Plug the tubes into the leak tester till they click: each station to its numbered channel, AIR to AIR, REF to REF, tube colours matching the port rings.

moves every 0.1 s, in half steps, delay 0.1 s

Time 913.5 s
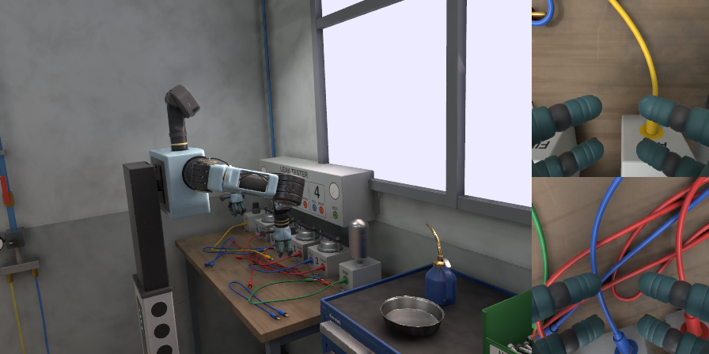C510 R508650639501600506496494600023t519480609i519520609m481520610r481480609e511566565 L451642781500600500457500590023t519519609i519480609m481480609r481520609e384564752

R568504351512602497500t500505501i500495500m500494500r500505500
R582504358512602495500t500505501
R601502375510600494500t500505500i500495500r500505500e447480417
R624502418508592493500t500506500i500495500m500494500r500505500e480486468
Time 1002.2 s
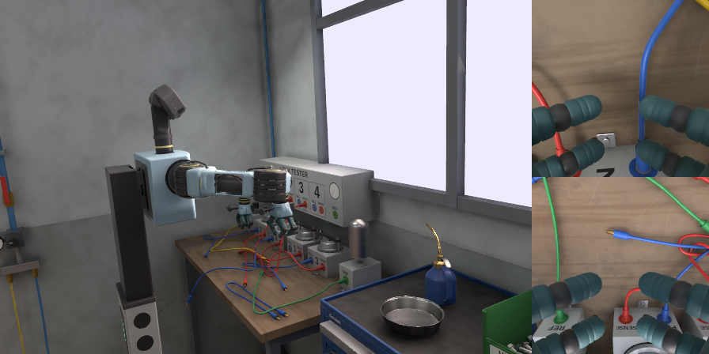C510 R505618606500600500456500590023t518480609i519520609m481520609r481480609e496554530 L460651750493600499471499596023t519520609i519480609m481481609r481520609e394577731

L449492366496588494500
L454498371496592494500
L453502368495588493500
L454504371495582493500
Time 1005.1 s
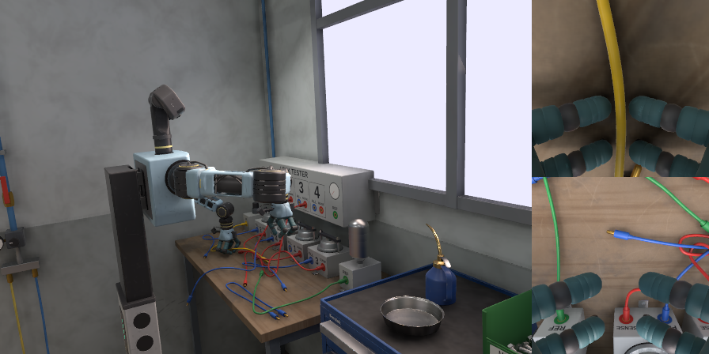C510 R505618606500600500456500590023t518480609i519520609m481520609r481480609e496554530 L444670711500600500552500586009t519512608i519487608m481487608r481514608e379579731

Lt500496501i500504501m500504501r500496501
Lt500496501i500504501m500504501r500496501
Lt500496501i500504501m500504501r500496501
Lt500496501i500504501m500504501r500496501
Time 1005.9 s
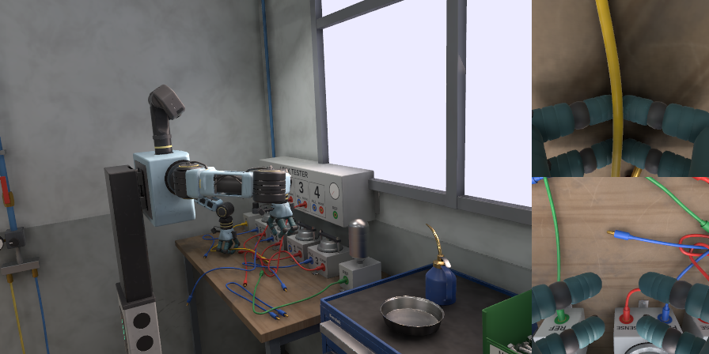C510 R505617606500600500456500590023t518480609i519520609m481520609r481480609e496554530 L443670711500600500552500586000t519505609i519492609m481495609r481507609e379579731

hold
Lr500494499
Lt500499499i500502498m500502498r500498498
Lt500497498i500505497m500505496r500495496
Lt500496497i500507495m500508494r500493494
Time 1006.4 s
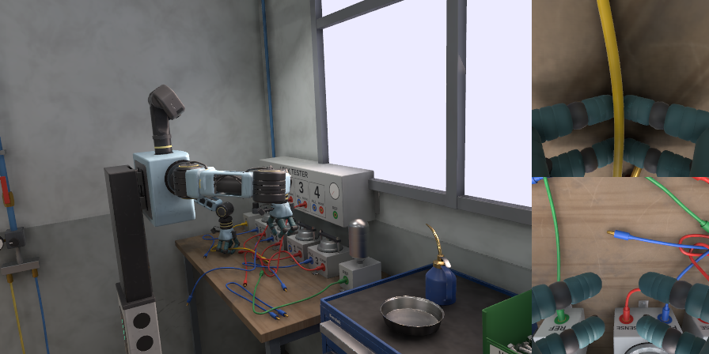C510 R505618606500600500456500590023t518480609i519520609m481520609r481480609e496554530 L443670711500600500552500586000t519506609i519491609m481495610r481506610e379579731

Lr500492495
Li500506496
hold
hold
L488470505500502500500
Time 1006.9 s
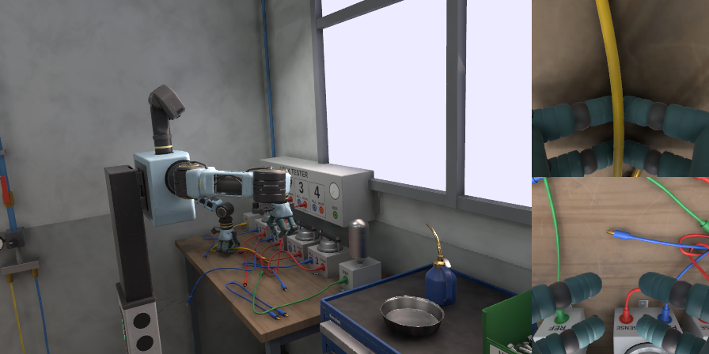C510 R505617606500600500456500590023t518480609i519520609m481520609r481480609e496554530 L443670711500600500552500586000t519505607i519493608m481495608r481506608e379579731

L477432511500506500500
L464396520500512500500
L447378527500516500500
L430376535500522500500
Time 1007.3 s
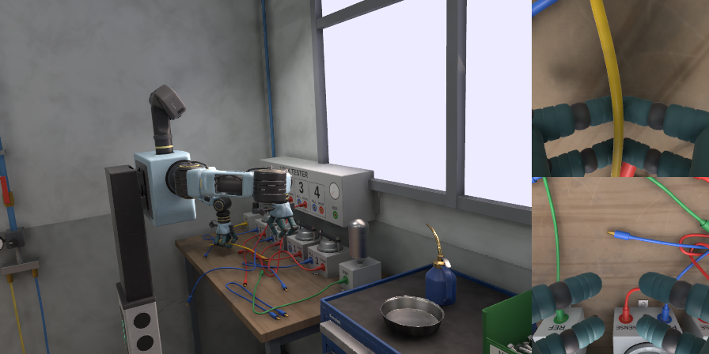C510 R506618606500600500456500590023t518480609i519520609m481520609r481480609e496554530 L440660713500600500555500584000t519505608i519493608m481495609r481506609e375574733

L416382544499526502500
L407390550499530502500
L400396554499530502500
L398398555499532502500
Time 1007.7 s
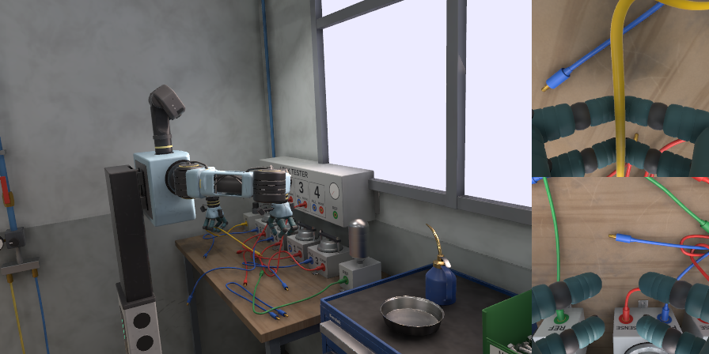C510 R505617606500600500456500590023t518480609i519520609m481520609r481480609e496554530 L428643720500600500566500575000t519505608i519493608m481495609r481506609e361558733

L398406555499534502500e405398438
L409440558500534500500
L429486559500534500500
L467546549500532500500
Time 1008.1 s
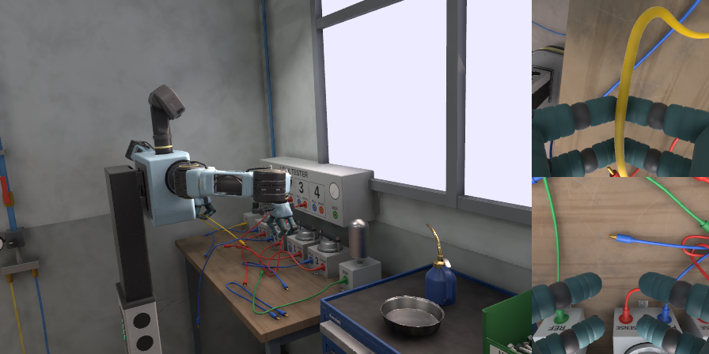C510 R505617606500600500456500590023t518480609i519520609m481520609r481480609e496554530 L413630729500600500578500562000t519505608i519493608m481495609r481506609e346541724

L505592536499532502500
L531622524501530503500
L542636514502528501500
L543638508503526499500
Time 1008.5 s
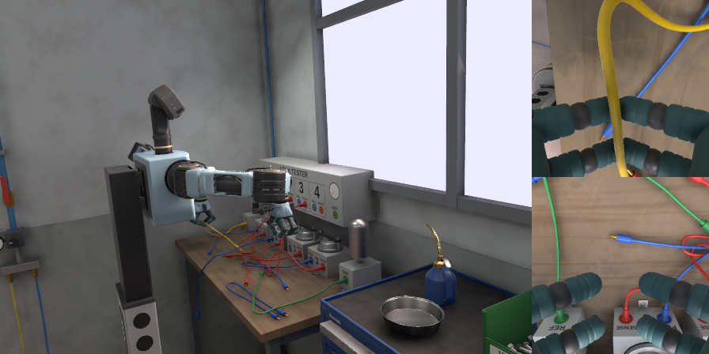C510 R505617606500600500456500590023t518480609i519520609m481520609r481480609e496554530 L413643735499600499587501548000t519505608i519493608m481495609r481506609e349544727

L538632505501522498500
L530614501501516498500
L522594500
L514560498503506499500
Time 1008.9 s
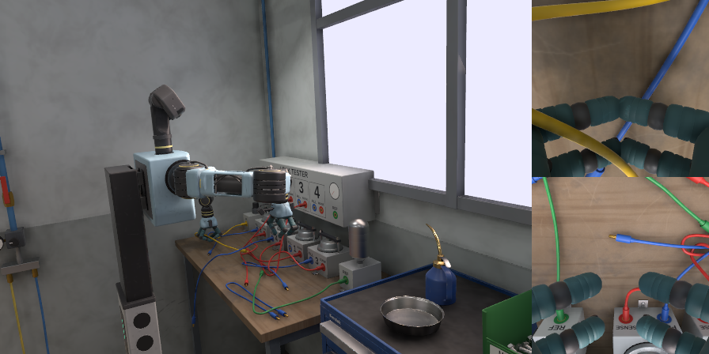C510 R505617606500600500456500590023t518480609i519520609m481520609r481480609e496554530 L419663737499600499592501538000t519505608i519493608m481495609r481506609e359558732

hold
hold
hold
L499502497
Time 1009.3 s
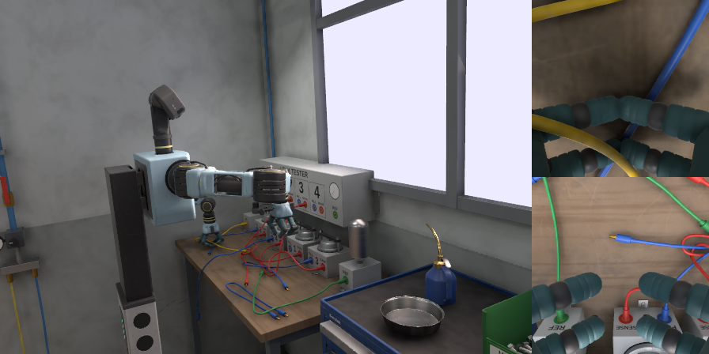C510 R505617606500600500456500590023t518480609i519520609m481520609r481480609e496554530 L420669737499600500593501537000t519505608i519493608m481495609r481506609e363563733

hold
hold
L500500500
L502500501501500498500t500501504i500500504m500502502r500498503
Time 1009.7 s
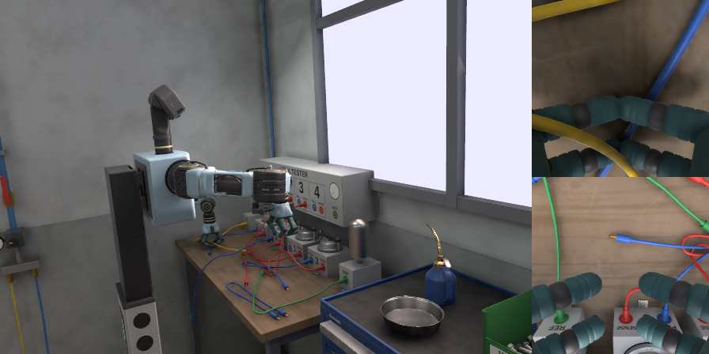C510 R505617606500600500456500590023t518480609i519520609m481520609r481480609e496554530 L420669737500600500593500537000t519505608i519493608m481495609r481506609e363563733

L502498501t499517517i500483517m500483516r500517517
L502496501t499535522i500469521m500466521r500532521
L500496500t500537517i500465517m500463516r500541520
L500506500t500537510i500463510m500461510r500546514
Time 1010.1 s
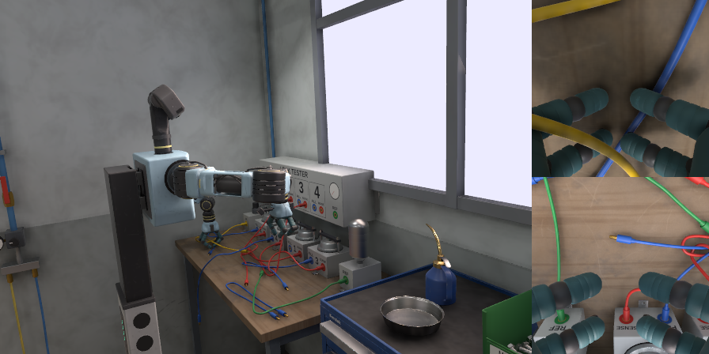C510 R505617605500600500456500590023t518480609i519520609m481520609r481480609e496554530 L420666737501600501593499537025t518520624i519478624m481482624r481511620e362562733

L501514503t500532503i500468504m500464504r500549507
L504516506t500522499i500474500m500470500r500550502
L505512507t500513498i500482499m500477498r500550499
L514508509t500498500i500506501m500507500r500524502
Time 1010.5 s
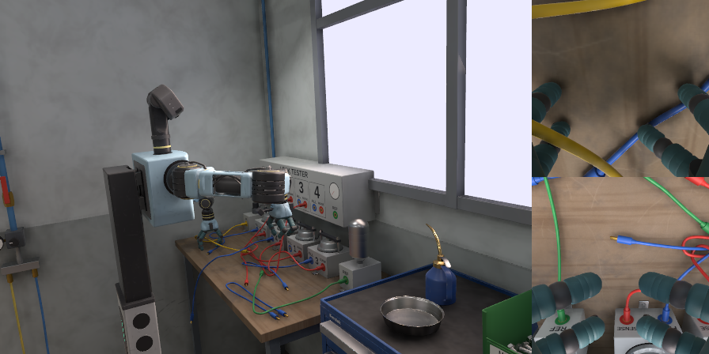C510 R505617605500600500456500590023t518480609i519520609m481520609r481480609e496554530 L419664736502600499593499536095t518555631i519443631m481444631r481523628e361561732

L519506511t500487501i500521501m500524501r500510500
L522502511t500481501i500529500m500531500r500498498
L516496508m500523499r500499500
L509494504t500490500i500514499m500513495r500499495
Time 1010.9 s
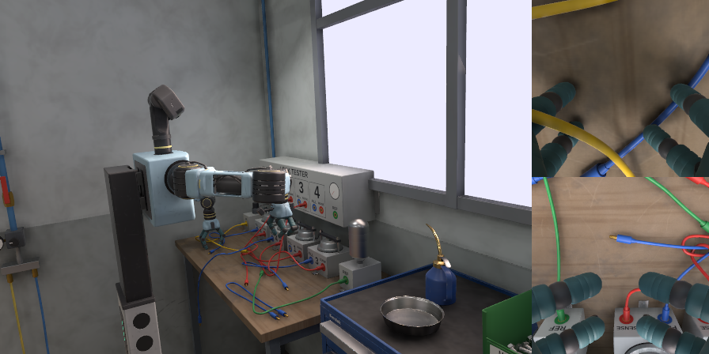C510 R506618606500600500456500590023t518480609i519520609m481520609r481480609e496554530 L423664737502600500593498536067t518544631i519461631m481464631r481528627e362561732

L503492504t500503500i500489500m500488499r500515500
L504488502t500507500i500484500m500483501r500516503
L505488503t500507500i500482499r500514505
L508488502i500488499r500508504
